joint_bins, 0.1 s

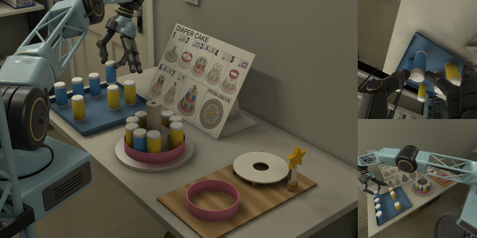R joints -28 74 -16 30 29 98 99, 819 409 134, -40 10 -91, 13 -98 -16, 32, tips 0 -29 175, 30 110 169, 0 26 177, -30 111 168. Torso joints 525. Base. Camera -499 -827 839, 72 51 -47, 57 -82 0

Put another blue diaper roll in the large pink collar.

127 116 127 147 128 121 125 29 128 127 129 128 127 129 128 130 129 128 126 129 128 128 128 128
